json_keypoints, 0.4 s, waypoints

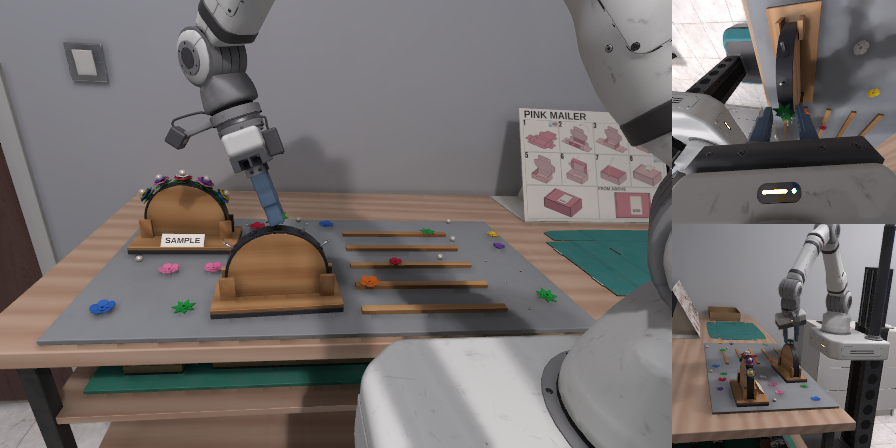R 397 302 157, -21 -36 -91, 97 1 -23, 32. Base. Camera -102 277 367, 91 -12 -41, -10 -99 5
{"arm": {"points": [421.3, 345.8, 265.7, 371.2, 302.0, 162.4, 421.9, 302.6, 150.7]}, "base": [0.0, 0.0, 0.000]}

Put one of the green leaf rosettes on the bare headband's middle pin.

{"arm": {"points": [415.5, 336.2, 268.1, 370.6, 300.9, 159.4, 421.5, 302.3, 150.2]}}
